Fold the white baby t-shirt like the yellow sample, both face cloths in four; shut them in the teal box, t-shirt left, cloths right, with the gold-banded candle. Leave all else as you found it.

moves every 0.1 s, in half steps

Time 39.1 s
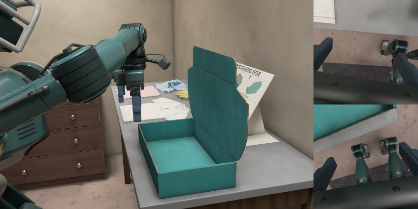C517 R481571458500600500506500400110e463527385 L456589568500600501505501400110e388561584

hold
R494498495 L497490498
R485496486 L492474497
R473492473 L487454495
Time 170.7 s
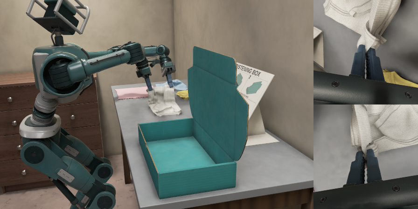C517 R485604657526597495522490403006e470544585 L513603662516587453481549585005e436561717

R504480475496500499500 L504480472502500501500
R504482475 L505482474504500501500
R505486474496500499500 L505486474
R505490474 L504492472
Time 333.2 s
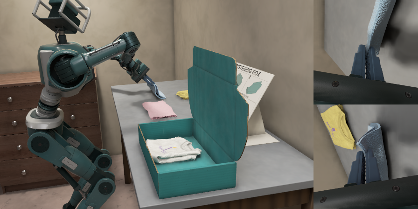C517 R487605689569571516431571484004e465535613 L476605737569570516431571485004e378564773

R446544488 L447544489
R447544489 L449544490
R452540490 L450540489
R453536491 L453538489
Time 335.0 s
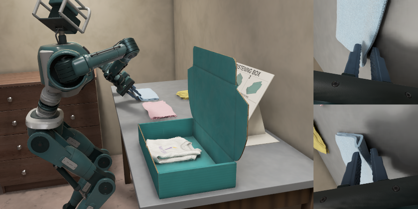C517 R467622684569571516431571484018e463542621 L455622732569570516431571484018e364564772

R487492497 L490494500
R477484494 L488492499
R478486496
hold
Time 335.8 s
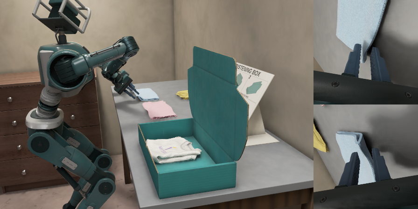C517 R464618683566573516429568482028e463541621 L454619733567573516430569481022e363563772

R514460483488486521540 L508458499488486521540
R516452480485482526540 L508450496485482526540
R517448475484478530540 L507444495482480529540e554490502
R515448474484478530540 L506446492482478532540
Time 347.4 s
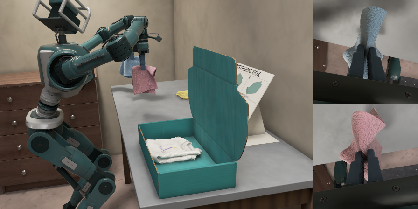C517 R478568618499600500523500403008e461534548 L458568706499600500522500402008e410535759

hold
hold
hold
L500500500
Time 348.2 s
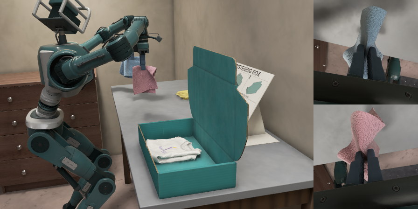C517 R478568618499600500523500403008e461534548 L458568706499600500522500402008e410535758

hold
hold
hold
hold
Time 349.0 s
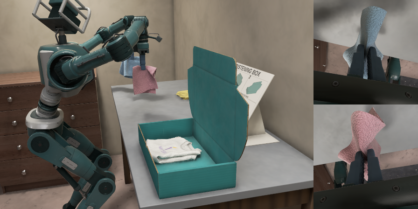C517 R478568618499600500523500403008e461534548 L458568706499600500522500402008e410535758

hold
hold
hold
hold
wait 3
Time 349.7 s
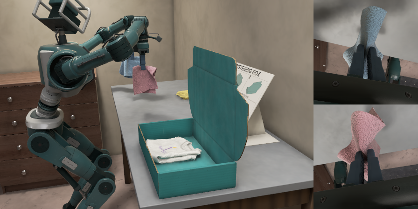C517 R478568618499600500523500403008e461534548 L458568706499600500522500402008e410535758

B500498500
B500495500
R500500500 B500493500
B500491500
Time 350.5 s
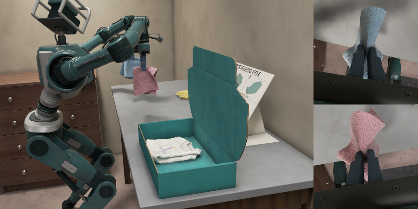C517 R479568612499600500523500403008e462534541 L459568700499600500522500402008e411535752

B500482501
B500480500
B500478500
B499477500
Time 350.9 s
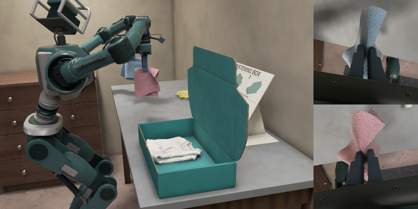C517 R481568603499600500523500403008e464534534 L461568691499600500522500403008e413535744

B499475501
B499473500
B500471500
B499470500
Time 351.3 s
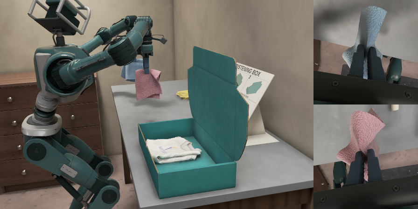C517 R483568593499600500523500403008e466534523 L463568681499600500522500403008e415535733

B499469501
B499468501
B499467501
B499466500
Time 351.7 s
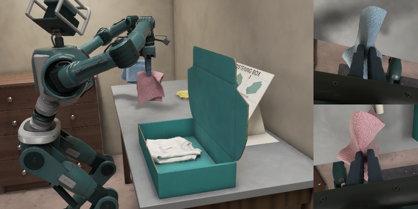C517 R486568579499600500523500403008e469534510 L465568667499600500523500403008e417535720

B499464500
B499462501
B499461501
B499461501
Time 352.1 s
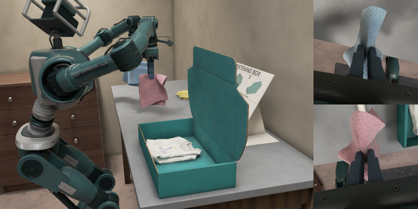C517 R489568563499600500524500403008e472534495 L468568651499600500523500403008e420535705

B499460500
B499460500
B499459500
B499458501
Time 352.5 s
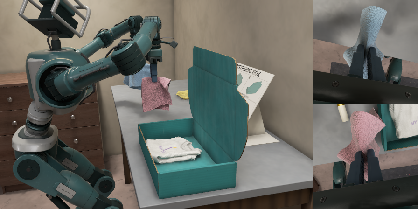C517 R493568547499600500524500403008e476534479 L472568635499600500523500403008e423535689

B499458501
B499458501
B499458501
B499457501
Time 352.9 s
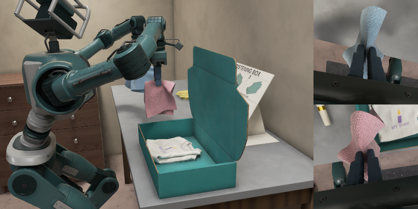C517 R496568532499600500524500403008e479534462 L475568620499600500523500403008e426535672

B499457500
L500500500500498500500 B499457500
B499457501
B499457501
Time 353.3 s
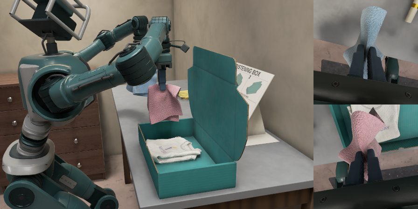C517 R500568513499600500524500403008e483534444 L479568600499600500524500403008e430535654

B499458501
B499459500
B499459501
B499459501
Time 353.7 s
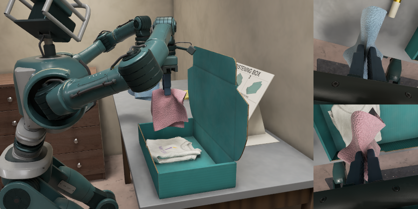C517 R504568496499600500524500403008e487534428 L482568584499600500524500403008e433535638

B499460501
B499461500
B499462500
B499463500
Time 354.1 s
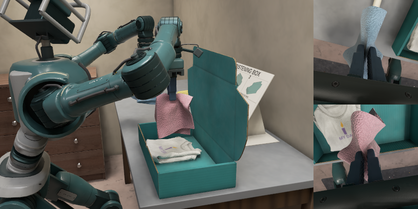C517 R507568480499600500524500403008e491534412 L485568568499600500524500403008e436535621

B499464501
B499465501
B499466501
B499468500
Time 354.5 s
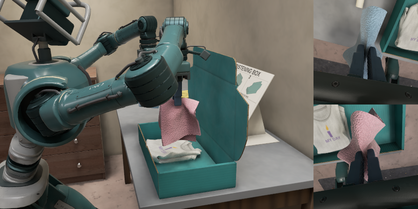C517 R510568468499600500525500403008e494534398 L488568556499600500524500403008e439535607

B499469500
B499470500
B499472501
B500474501
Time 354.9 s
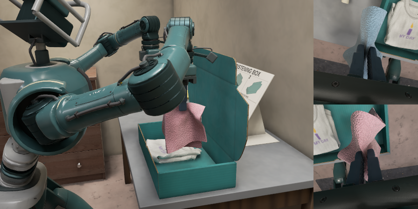C517 R512568456499600500525500403008e496534385 L490568543499600500524501403008e442535595

B500475500
B500476500
B499478500
B499480501
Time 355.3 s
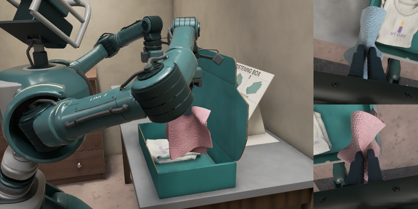C517 R515568445499600500525500403008e499534376 L493568533499600500525501403008e444535585

B499483500
B500484500
B500486500
B500488501
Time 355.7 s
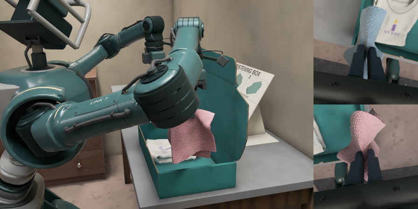C517 R516568439499600500525500403008e500534369 L494568527499600500525501403008e445535579

B499490500
B500492500
B500494500
B500496500
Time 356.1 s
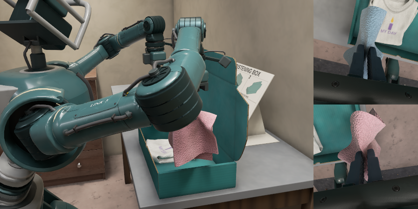C517 R517568436499600500525500403008e501534366 L495568524499600500525501403008e446535575

hold
hold
hold
hold
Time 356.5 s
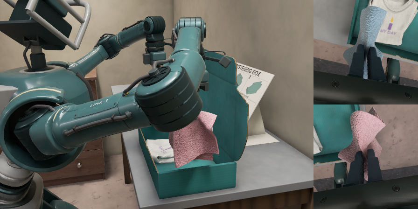C517 R517568436499600500525500403008e501534365 L495568524499600500525500403008e446535575

hold
hold
hold
hold
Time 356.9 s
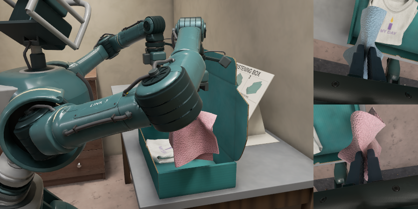C517 R517568436499600500525500403008e501534365 L495568524499600500525500403008e446535575

hold
hold
hold
hold
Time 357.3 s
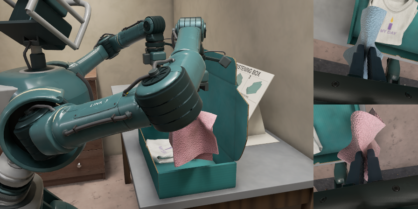C517 R517568436499600500525500403008e501534365 L495568524499600500525500403008e446535575

hold
hold
hold
hold
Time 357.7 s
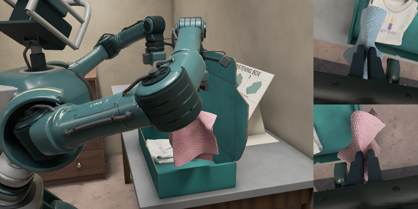C517 R517568436499600500525500403008e501534365 L495568524499600500525500403008e446535575

hold
hold
hold
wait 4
R503500480 L506500477496502499500
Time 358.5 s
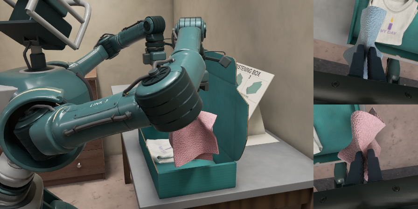C517 R517568436499600500525500403008e501534365 L495568523499600500525500403008e446535575

R508500458 L511500450492502497500
R510500445e475504457 L515500436490502497500
R509500446e469494458 L515502438490502497500
R510500449e471498462 L516502441490502497500
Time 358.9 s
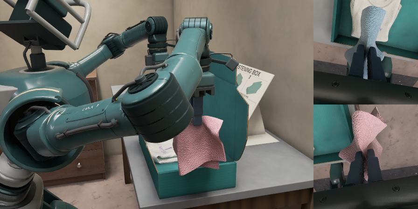C517 R519568426499600500525500403008e497535358 L497568513501600495523494403008e452534571

R510500449 L515502438490502497500
R511500447 L515502438490502497500
R510500449 L514502440490502497500
R510500449 L514502440490502497500
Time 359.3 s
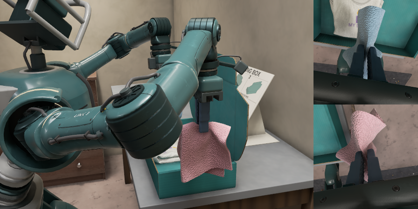C517 R521568416499600500525500403008e492537351 L501569500503599488522488403008e458534566

R508500448 L514502440487500497500e524492473
R509500446 L514502440487500497500e523494474
R510500449 L514502440490502497500
R510500449 L513502439490502497500
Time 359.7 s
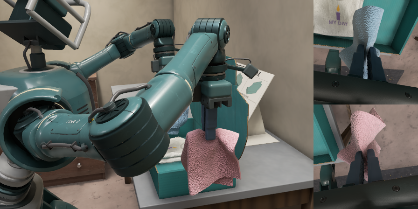C517 R523568404499600500525500403008e487540344 L504569486505598480520480404008e463533560

R511500447 L513502439488502496500
R510500449 L514502440488502496500
R508500448 L514504440490500497500
R511500447 L515502438488500499500
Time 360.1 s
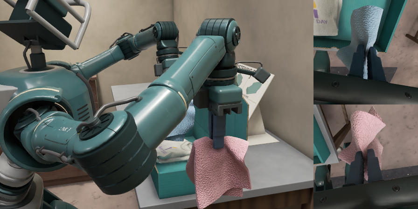C517 R525568393500600500525500403008e483543340 L507570474506596474520473406008e469534553

R511500447 L514502437487500497500
R510502449 L514502440488500496500e519502469
R507500452 L513502439488500496500e518500468
R503500470 L514502437487500497500e519504466
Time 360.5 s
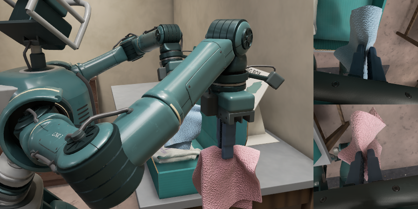C517 R527569384499600500525500403008e479546336 L510570462508594467519466408008e474534546

L514504440487500497500e519508466
L514504440487500497500e519510466
L513506441488500496500e517508465
R500500500 L513506441488500496500e517508465
